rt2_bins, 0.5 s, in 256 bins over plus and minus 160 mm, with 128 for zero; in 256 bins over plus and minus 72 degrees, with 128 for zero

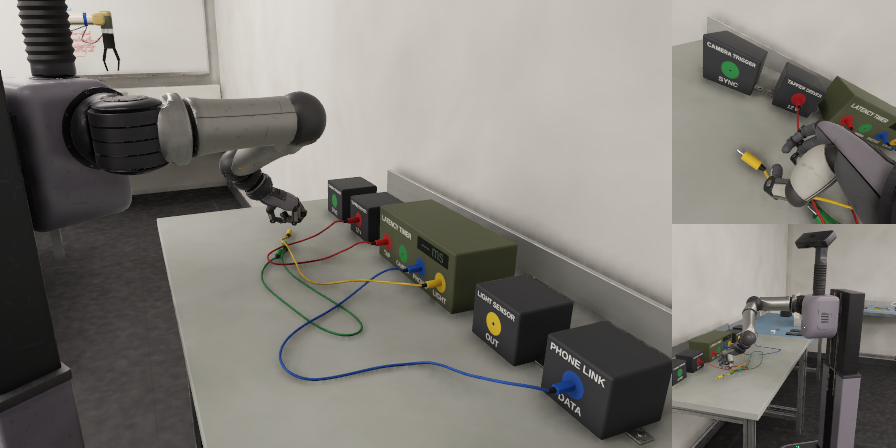R 530 -3 863, 28 22 -94, 61 -79 0, 10, tips 14 24 91, 15 56 91, 5 37 62, -8 34 55. Base. Camera -336 -860 1292, 73 60 -33, 63 -78 -1

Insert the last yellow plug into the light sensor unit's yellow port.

0 131 131 106 128 128 128 223 128 128 128 128 128 128 128 128 128 128 128 128 128 128 128
